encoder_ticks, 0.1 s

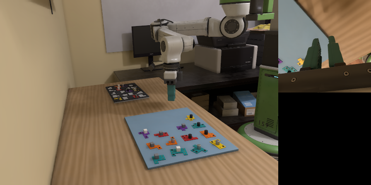R joints 57 90 -101 140 82 -83 -55, 703 19 67, 0 0 -100, -66 -75 0, 19. Torso joints 392. Base. Camera 1226 793 404, -41 -86 -32, -89 45 -6
2700,3075,900,3639,2977,1107,1417,19,392,0,0,2048

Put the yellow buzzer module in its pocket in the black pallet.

2609,3067,896,3641,2969,1104,1408,19,393,0,0,2048
